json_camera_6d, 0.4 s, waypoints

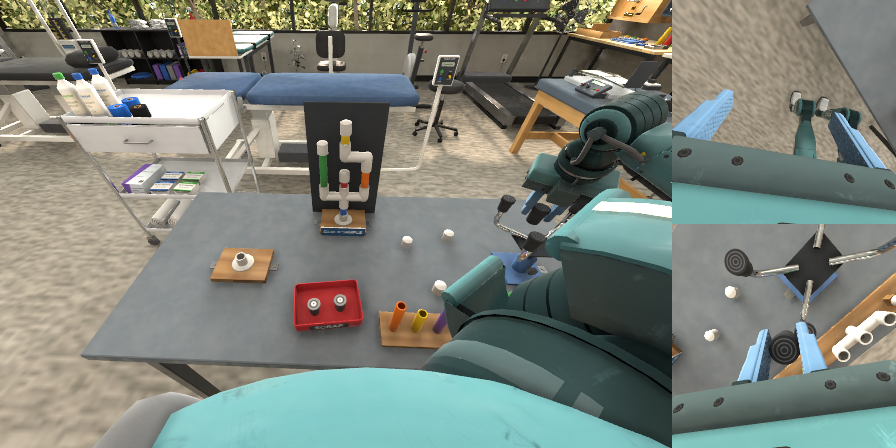R 411 -25 502, 16 52 84, 83 39 -41, 29. L -501 150 220, 0 72 69, 82 -39 41, 110. Base. Head -34 44. Camera 581, 0 -72 -69
{"right": {"position": [0.411, -0.025, 0.502], "rotation": [0.538, -0.758, 0.368, 0.827, 0.390, -0.405], "gripper": 0.029}, "left": {"position": [-0.501, 0.150, 0.220], "rotation": [-0.565, -0.571, 0.595, 0.825, -0.392, 0.407], "gripper": 0.110}, "base": [0.000, 0.000, 0.000], "head": [-0.601, 0.765]}

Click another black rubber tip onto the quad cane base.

{"right": {"position": [0.559, -0.023, 0.476], "rotation": [0.538, -0.760, 0.365, 0.826, 0.389, -0.408], "gripper": 0.028}, "left": {"position": [-0.501, 0.150, 0.220], "rotation": [-0.565, -0.572, 0.595, 0.825, -0.392, 0.408], "gripper": 0.110}, "base": [0.000, 0.000, 0.000], "head": [-0.600, 0.765]}
